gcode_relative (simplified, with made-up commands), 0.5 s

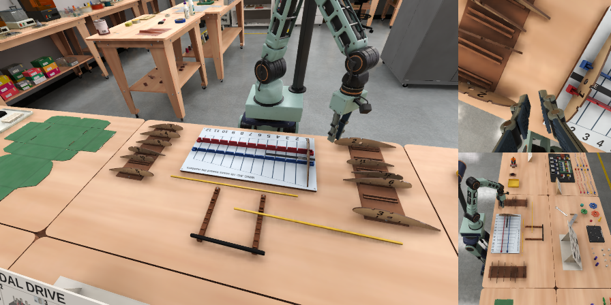R 282 282 82, -1 -1 -100, 66 -75 0, 19. Base. Camera 990 81 611, -70 -23 -68, -25 97 -7

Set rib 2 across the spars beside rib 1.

G91 G1 X-44.2 Y67.8 Z0.1 A0.1 B0.3 C32.0 S19.0
